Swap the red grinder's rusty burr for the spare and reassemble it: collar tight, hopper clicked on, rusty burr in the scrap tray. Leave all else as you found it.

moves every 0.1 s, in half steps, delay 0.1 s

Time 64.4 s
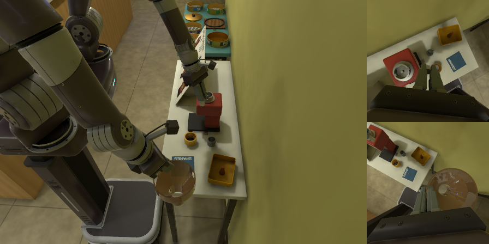C548 R484632325538589525555500416006e432521327 L515659425531592475438500422011e462547437

L527482569500464500500
L523492563500468500500
L518504549502474498500
L511522526502486498500
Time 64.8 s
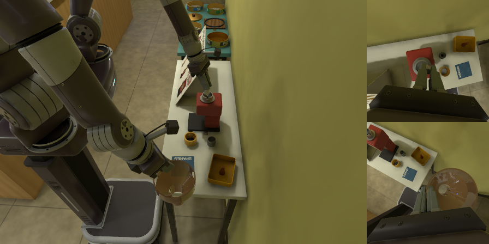C548 R484632325538589525555500416006e432521327 L521657439536592483459499409011e464545443

L502532510
L498522502500498500500
hold
hold
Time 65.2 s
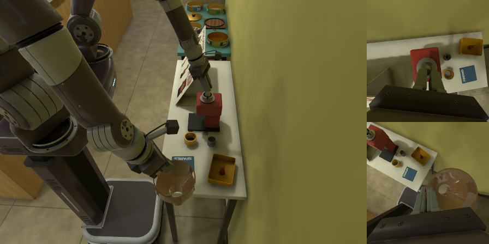C548 R484632325538589525555500416006e431520327 L522662442537592485463500407011e465550444

hold
L498500500
L498504500
L498506500
L496508500
